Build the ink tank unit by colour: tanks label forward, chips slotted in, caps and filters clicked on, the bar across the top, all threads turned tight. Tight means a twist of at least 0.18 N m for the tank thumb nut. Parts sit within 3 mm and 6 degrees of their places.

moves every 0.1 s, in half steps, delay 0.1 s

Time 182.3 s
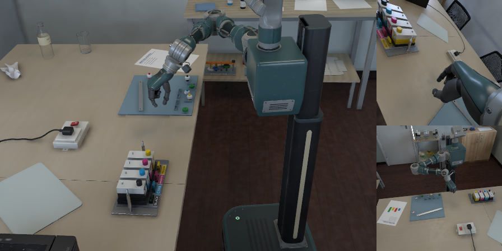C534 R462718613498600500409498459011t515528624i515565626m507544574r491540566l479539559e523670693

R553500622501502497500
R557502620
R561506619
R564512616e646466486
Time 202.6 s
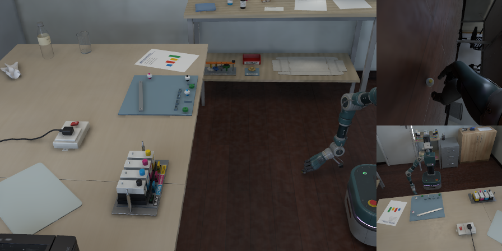C534 R658929745438564546441500420024t514520624i515574625m507544574r490540566l479539559e713815748

hold
R502508499
R502518496
R502522496
R499520498t501504500i500497500
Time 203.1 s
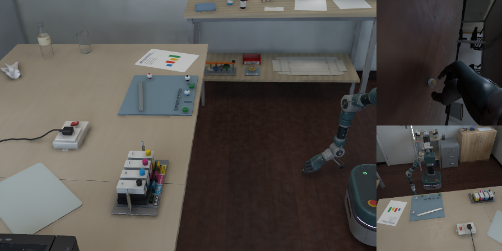C534 R659931745438564546441500420024t514520624i515574625m507544574r490540566l479539559e712817746

R500516500t501506500i500495500
R500510500i500495500
R501504502t500504500i500494500
Rt500504500i500494500
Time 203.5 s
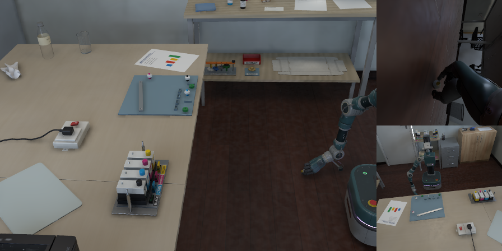C534 R658934745438564546441500420017t515525624i515570626m507544574r490540566l479539559e712820743

Rt500504500i500494500
Rt500504500i501494500
Rt500502499i501496499
R500494500t500508498i501491497m500499498r500501499l500500499
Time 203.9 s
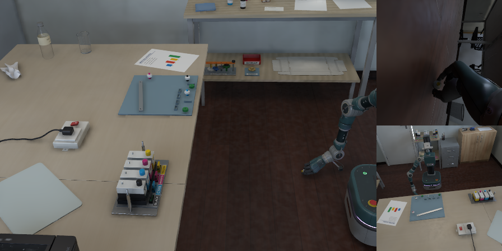C534 R658935745438564546441500420011t515528625i515565626m507544574r490540566l479539559e712821742

R500474500t501513496i502487495m500500497r500500497l500500497
R498448501499502498500t501515496i502487496m500500497l501500497
R490416503496508493500t501515496i502487496m500500497r500500497
R481390504491514489500m500500497r500500497l501501498e514394573
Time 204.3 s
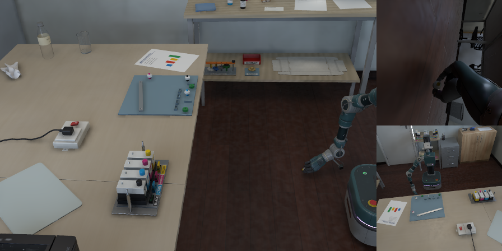C534 R658930745439565546440500420010t515528624i516563625m507544572r491540563l479539557e713815747

R476374507489518488500m500500497l500500498e524384569
R478370506488520486500m500500497r499500497l500500498e538388559
R477370504485520486500m500500497l500500498e552398546
R474370503486520487500m500500497r500501497l500501498e557406535
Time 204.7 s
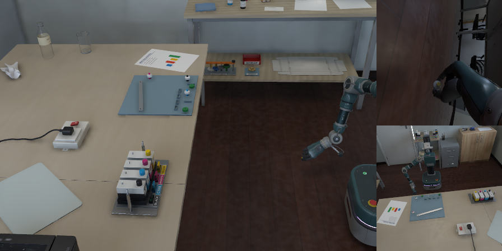C534 R655906747451573548430501428010t515529624i516563625m507544568r490540560l479540555e718792762

R475372505487518489500e558416525
R477376504485518490500t502514496m500500497r500501498l500501498e558426517
R481388504485518490500
R482402501486516492500
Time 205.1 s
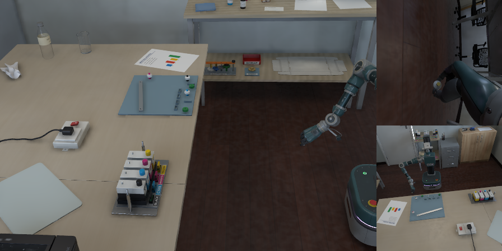C534 R650876749466582546420500440010t515529624i515563625m507544564r490541557l478541552e734771768

R481410504489514493500m500501499r500501499l500501499
R480410498489516493500
R480408493487518494500
R479408484486518492500t501514496r499502500
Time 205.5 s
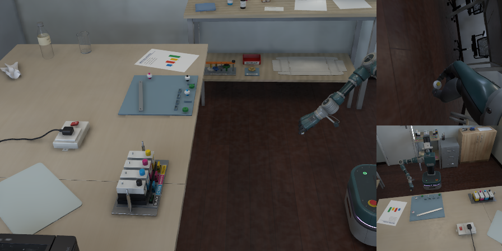C534 R647860749475587542414500449010t516529624i515563625m507545563r490542556l478542551e740767768

R472400467483522491500
R467398445480524489500
R466406425478526490500
R465422410476526491500
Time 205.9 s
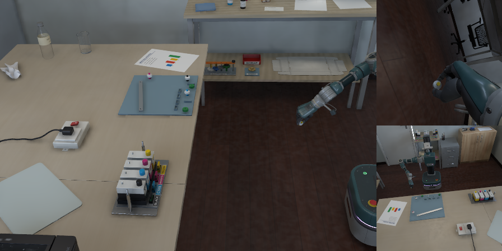C534 R642839742486593533407500463010t516529624i515563625m507545563r490543556l478542551e741766768

R465440398477526492500e413476497
R464456389478524494500e401472492
R466468384479524496500e392474484
R468476383482522497500e390478477
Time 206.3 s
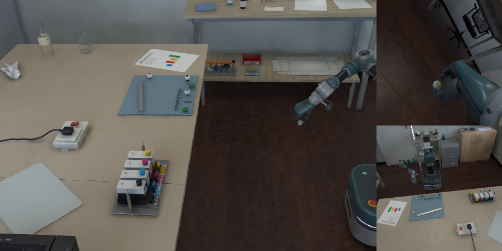C534 R634826720496598519402500480010t516529624i515563625m507545563r490543556l478542551e724761767

R469476382480522498500
R469478382480522498500
R469478382481522499500
R469476382479522500500e396490439
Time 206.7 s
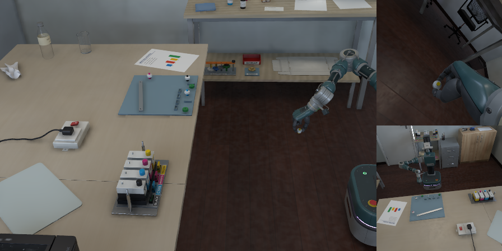C534 R627821695500600505400500497010t516529624i515563625m507545563r490543556l478542551e700757761

R469476382480522502500e403486435
R468476383480522502500e407490426
R469478382480520502500
R470478383481520504500
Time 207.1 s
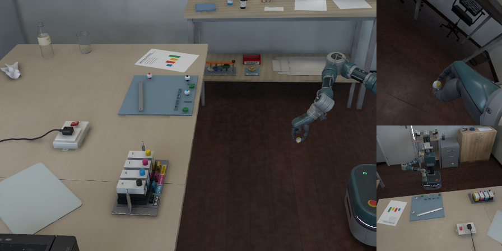C534 R619816666499599489401500514010t516529624i515563625m507545563r490543556l478542551e674755743

R473480396482520505500
R477482412486516503500e449504435
R484488435489512501500e465500451
R490492458492508502500e479496468
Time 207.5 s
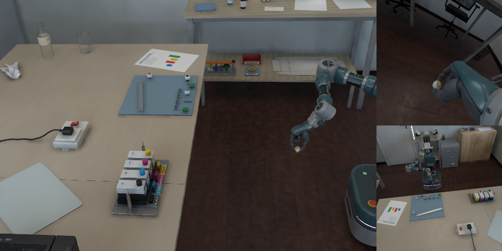C534 R614812647494598479403500526010t516529624i515563625m507545563r490543556l478542551e664756731

R496496481e491504484
Re499502498
R502500499
hold
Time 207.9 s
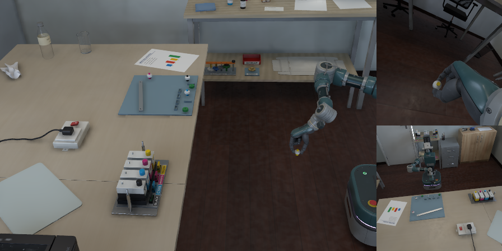C534 R613811641493597476404500530010t516529624i515563625m507545563r490543556l478542551e661756726

hold
hold
R502500499
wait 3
R501496497
R501490497e499490498
R502482499e499482498
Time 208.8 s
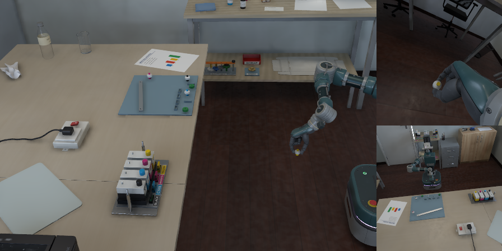C534 R613811641493597475404500529010t516529624i515563625m507545563r490543556l478542551e661756726

R502474499e500476500
R502470499e500472500
R502462499e500464500
R502456499e500456500
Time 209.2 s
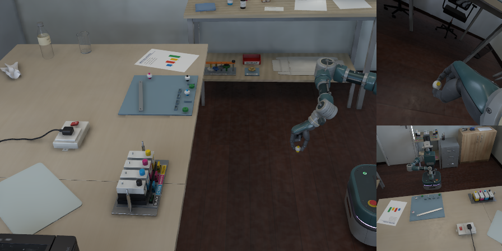C534 R613804641493597475404500529010t516529624i515563625m507545563r490543556l478542551e661749726

R500452500e500454500
R499446498e500450500
R501440497e500448500
R501444497e500450500
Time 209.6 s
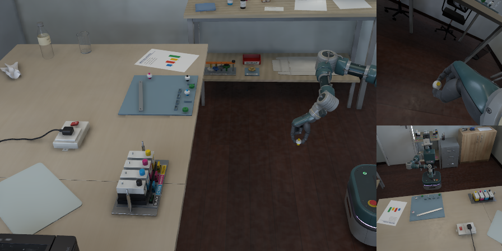C534 R613794641493597475404500529010t516529624i515563625m507545563r490543556l478542551e661741726

R502450499e500454500
R502452499e500454500
R502452499e500454500
R502454499e500454500
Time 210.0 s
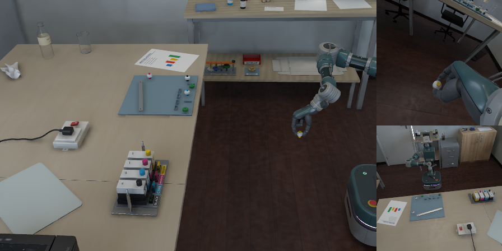C534 R613782641493597475404500529010t516529624i515563625m507545563r490543556l478542551e661728726

R501454497e500454500
R501454497e500456500
R501456497e500458500
R500458500e500460500
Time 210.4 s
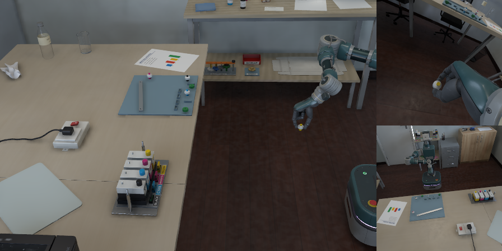C534 R613773641493597475404500529010t516529624i515563625m507545563r490543556l478542551e661718726

R500456500e500458500
R502452499e500456500
R502454499e500456500
R502454499e500454500
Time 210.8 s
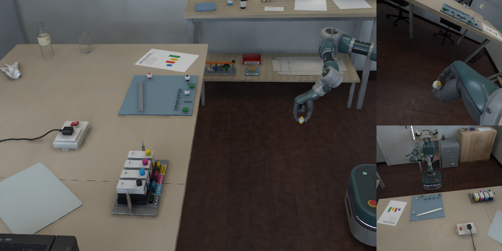C534 R613763641493597475404500529010t516529624i515563625m507545563r490543556l478542551e661709727

R501454497e500454500
R501454497e499456498
R501454497e500456500
R502456499e500458500
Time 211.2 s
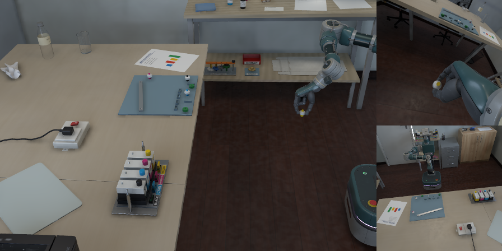C534 R613755641493597475404500529010t516529624i515563625m507545563r490543556l478542551e661702726

R502454499e500456500
R502454499e500456500
R502452499e500454500
R502452499e500454500
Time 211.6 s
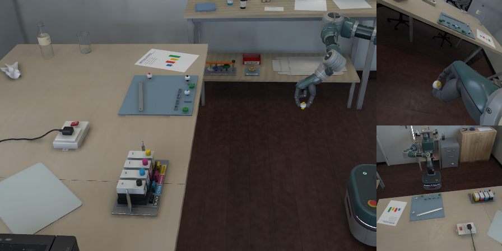C534 R613745641493597475404500529010t516529624i515563625m507545563r490543556l478542551e661692726

R501452497e500454500
R501454497e499456498
R502454496e499456498
R503454498e500454500
